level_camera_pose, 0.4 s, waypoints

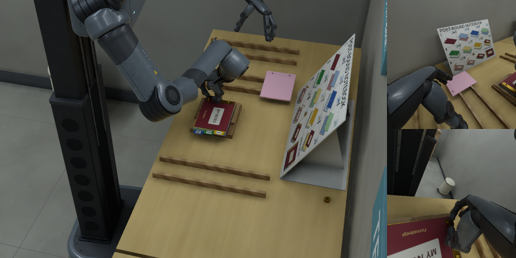R 37 1241 1519, 1 100 0, -53 1 85, 5, tips 17 30 107, 25 58 108, 6 45 64, -14 43 57. L 186 1129 1736, -25 88 -41, -90 -5 43, 96, tips 17 12 122, 29 -105 124, 6 -107 125, -18 -107 121. Base. Camera 1288, -1 67 74, 100 2 0
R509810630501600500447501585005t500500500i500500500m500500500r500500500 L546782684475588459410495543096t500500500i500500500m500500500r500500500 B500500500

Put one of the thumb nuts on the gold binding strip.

R509810630500600499475501597000t502506498i500495497 Lt500501500m500499500r500500501
